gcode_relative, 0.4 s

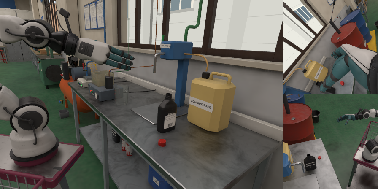R 330 -440 451, 87 -39 -30, -45 -88 -15, 96, tips 15 -12 123, 21 106 124, 4 106 125, -13 107 122. Camera -250 -627 508, 94 16 -31, 18 -98 3

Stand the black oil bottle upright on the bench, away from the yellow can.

G91 G1 X73.9 Y-61.2 Z-35.9 A-5.9 B1.2 C0.0 S96.0
